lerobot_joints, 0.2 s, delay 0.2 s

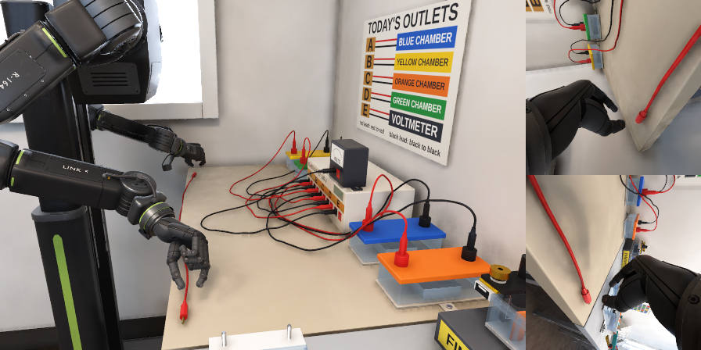R joints -58 17 -1 128 -59 -52 33, 196 -377 50, 2 -76 -65, 100 -1 4, 9, tips 13 24 104, 13 55 105, 6 37 62, -8 34 55, -18 33 50. L joints -58 13 1 128 -60 -49 30, 193 377 50, 1 77 -64, -100 -1 -3, 9, tips 13 -24 105, 13 -55 106, 6 -37 62, -8 -34 55, -18 -32 50. Torso joints 820. Base. Camera 234 -935 410, 15 94 -30, 99 -15 0
{"right_j1.pos": -57.7, "right_j2.pos": 16.9, "right_j3.pos": -0.8, "right_j4.pos": 128.0, "right_j5.pos": -59.5, "right_j6.pos": -51.5, "right_j7.pos": 33.1, "right_grip.pos": 11, "right_thumb_x.pos": 12.8, "right_thumb_y.pos": 24.3, "right_thumb_z.pos": 104.0, "right_index_x.pos": 12.7, "right_index_y.pos": 54.6, "right_index_z.pos": 105.3, "right_middle_x.pos": 5.6, "right_middle_y.pos": 37.1, "right_middle_z.pos": 62.0, "right_ring_x.pos": -8.4, "right_ring_y.pos": 33.8, "right_ring_z.pos": 55.3, "right_little_x.pos": -18.3, "right_little_y.pos": 32.6, "right_little_z.pos": 49.9, "left_j1.pos": -57.8, "left_j2.pos": 13.2, "left_j3.pos": 0.8, "left_j4.pos": 128.2, "left_j5.pos": -60.0, "left_j6.pos": -49.1, "left_j7.pos": 30.1, "left_grip.pos": 12, "left_thumb_x.pos": 12.9, "left_thumb_y.pos": -24.1, "left_thumb_z.pos": 104.7, "left_index_x.pos": 12.6, "left_index_y.pos": -54.9, "left_index_z.pos": 105.6, "left_middle_x.pos": 5.6, "left_middle_y.pos": -37.0, "left_middle_z.pos": 62.0, "left_ring_x.pos": -8.1, "left_ring_y.pos": -33.5, "left_ring_z.pos": 55.1, "left_little_x.pos": -17.8, "left_little_y.pos": -32.4, "left_little_z.pos": 49.7, "t1.pos": 820.4, "forward.pos": 0.0, "left.pos": 0.0, "turn_left.pos": 0.0}

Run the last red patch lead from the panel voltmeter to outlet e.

{"right_j1.pos": -57.6, "right_j2.pos": 15.8, "right_j3.pos": -1.4, "right_j4.pos": 124.3, "right_j5.pos": -63.5, "right_j6.pos": -49.4, "right_j7.pos": 37.1, "right_grip.pos": 11, "right_thumb_x.pos": 12.7, "right_thumb_y.pos": 24.2, "right_thumb_z.pos": 104.0, "right_index_x.pos": 12.5, "right_index_y.pos": 53.9, "right_index_z.pos": 105.3, "right_middle_x.pos": 5.6, "right_middle_y.pos": 37.1, "right_middle_z.pos": 62.2, "right_ring_x.pos": -8.4, "right_ring_y.pos": 34.4, "right_ring_z.pos": 54.5, "right_little_x.pos": -18.1, "right_little_y.pos": 32.6, "right_little_z.pos": 50.0, "left_j1.pos": -60.0, "left_j2.pos": 13.9, "left_j3.pos": 0.1, "left_j4.pos": 124.7, "left_j5.pos": -66.2, "left_j6.pos": -43.5, "left_j7.pos": 36.0, "left_grip.pos": 11, "left_thumb_x.pos": 13.5, "left_thumb_y.pos": -23.8, "left_thumb_z.pos": 104.7, "left_index_x.pos": 12.6, "left_index_y.pos": -55.1, "left_index_z.pos": 105.6, "left_middle_x.pos": 5.6, "left_middle_y.pos": -36.7, "left_middle_z.pos": 61.6, "left_ring_x.pos": -8.2, "left_ring_y.pos": -33.6, "left_ring_z.pos": 54.9, "left_little_x.pos": -17.6, "left_little_y.pos": -32.4, "left_little_z.pos": 49.8, "t1.pos": 820.3, "forward.pos": -0.1, "left.pos": 0.0, "turn_left.pos": 0.0}
